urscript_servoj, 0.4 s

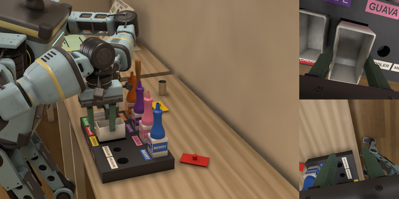R joints 103 85 -65 119 -80 108 106, 349 -433 292, 0 0 -100, -94 -35 0, 45. L joints 110 -4 -106 102 89 -74 -54, 322 -89 106, 1 1 -100, 35 -94 0, 55. Torso joints 474. Base. Camera 509 -1392 829, -3 90 -43, 100 3 -1
servoj([1.7963, 1.4777, -1.1388, 2.0819, -1.3992, 1.8801, 1.8422]) # right
rq_move(150) # right
servoj([1.9180, -0.0651, -1.8462, 1.7726, 1.5512, -1.2995, -0.9503]) # left
rq_move(127) # left
set_torso([0.474])
set_base([0.000, 0.000, 0.0000])

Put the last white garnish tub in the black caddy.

servoj([1.9031, -0.0684, -1.8590, 1.7651, 1.5357, -1.2902, -0.9501]) # left
rq_move(136) # left
